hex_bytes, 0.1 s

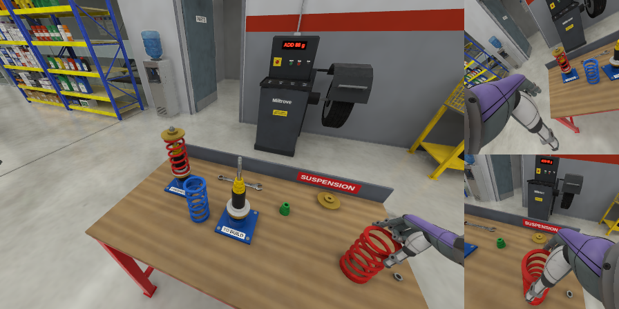R 387 430 220, -40 90 17, 39 0 92, 64, tips 15 -8 124, 15 98 126, 6 43 74, -10 40 66. L -425 178 172, 0 100 0, 0 0 -100, 96, tips 15 12 123, 21 -106 124, 4 -106 125, -13 -107 122. Base. Head 0 36. Camera 604, 0 58 81, 100 0 0

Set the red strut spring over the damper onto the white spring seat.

7FF802804800800800558800800800800800800800800800800800800800800800800800800000800800800800800800800800800800800800800800800800800
